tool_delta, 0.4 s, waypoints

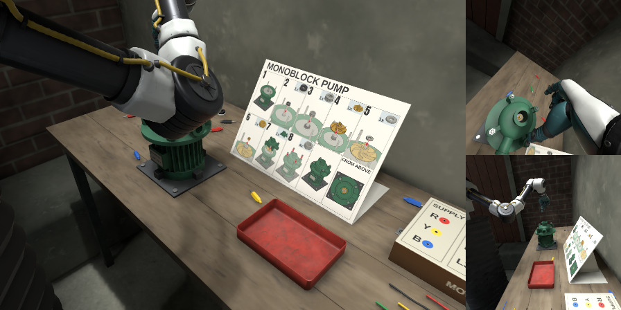R -154 256 801, 0 100 -1, -62 0 79, 63, tips 15 -7 124, 15 99 125, 6 44 74, -10 40 66, -21 39 60. Base. Camera 592, -1 57 82, 100 1 0

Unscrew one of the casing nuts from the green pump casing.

R489489520501500543489t500504500i500495500m500500500r500500500l500500500 B500500500
